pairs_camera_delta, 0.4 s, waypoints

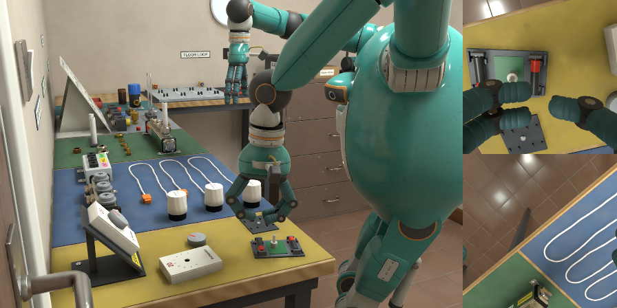R 21 -171 1185, -1 95 30, -28 29 -91, 126, tips 0 -75 146, 12 74 147, -12 74 147. L 50 121 737, -6 95 30, -99 -3 -11, 12, tips 0 16 130, 12 -14 131, -12 -14 131. Camera 399, 1 -95 -30

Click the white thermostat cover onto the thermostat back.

R: position x=+0 y=+0 z=+0 | L: position x=+0 y=+0 z=+0 grip=+71 thumb thumb_x=+0 thumb_y=+43 thumb_z=+18 index index_x=+0 index_y=-45 index_z=+18 middle middle_x=+0 middle_y=-45 middle_z=+18
